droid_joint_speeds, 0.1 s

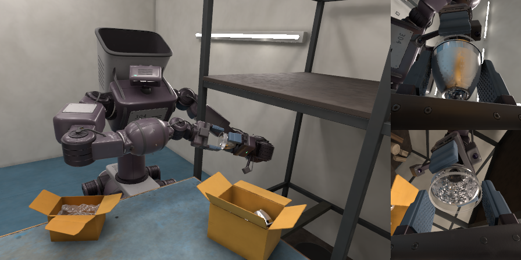R joints 104 51 -68 122 26 -35 -62, 641 111 272, 43 86 -26, -39 44 81, 67. L joints 63 49 -18 93 -23 80 -125, 656 148 260, -43 -86 27, 66 -10 74, 63. Torso joints 108. Camera 1359 -552 633, -75 57 -32, 59 81 5

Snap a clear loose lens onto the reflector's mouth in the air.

[0.00, -0.06, -0.01, -0.07, -0.02, 0.01, -0.01, 0.38, 0.00, -0.02, -0.01, 0.05, -0.02, -0.05, 0.01, 0.39, 0.000]
